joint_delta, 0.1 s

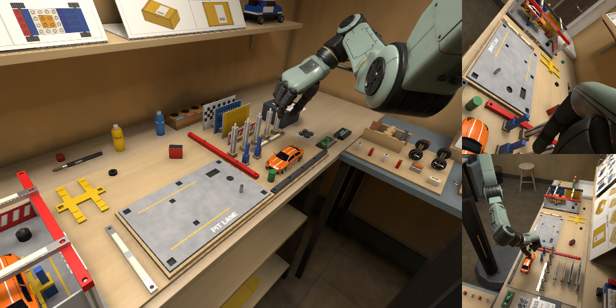R joints 99 29 69 41 -109 -122, 120 -540 967, 15 -21 -97, 89 46 4, 11, tips 20 35 149, 20 77 150, 8 53 90, -14 48 79. Torso joints 801. Base. Camera 326 148 1292, -6 -82 -57, -100 2 8

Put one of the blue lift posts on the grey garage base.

R457511436491516438499t500500500i500501500m500500500r501500500 B500500500
